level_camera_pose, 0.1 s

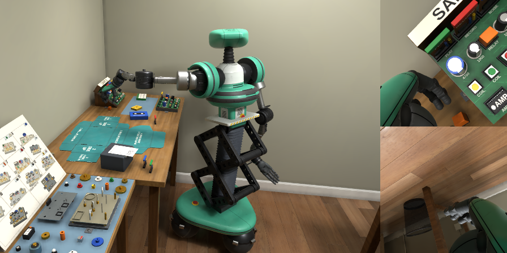R 633 1095 1693, 39 1 -92, 61 75 26, 96, tips 15 -12 123, 21 106 124, 4 106 125, -13 107 122, -28 104 102. L -482 686 1857, 0 100 -1, 97 0 -23, 32, tips 15 -23 124, 24 -70 125, 7 -70 125, -10 -40 66, -22 -39 60. Base. Camera 1546, 3 41 91, 100 -7 0
R658774673539501408561575526096t500500500i500500500m500500500r500500500l500500500 L379672714500600499597500477032t500500500i500500500m500500500r500500500l500500500 B500500500

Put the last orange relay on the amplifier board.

L379672715500600499597500478031i501500500
